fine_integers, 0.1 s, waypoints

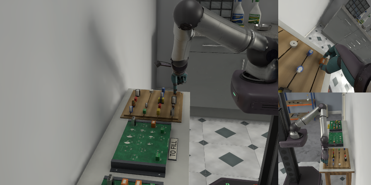R 390 -250 22, 0 -3 -100, 0 -100 3, 11, tips 15 28 124, 16 64 125, 7 44 65, -10 41 57, -21 41 53. Base. Camera 347 1111 586, 15 -91 -39, -99 -17 -1
38957,-25018,2210,31075,31,-17,1083,1521,2793,12396,1556,6364,12508,683,4387,6458,-958,4137,5705,-2144,4091,5252,0,0,0

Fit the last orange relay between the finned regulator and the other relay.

39166,-24253,4585,31076,-105,-8,0,1632,4202,12020,1757,4971,12089,682,4489,6279,-967,4158,5648,-2138,4190,5065,2,-31,0
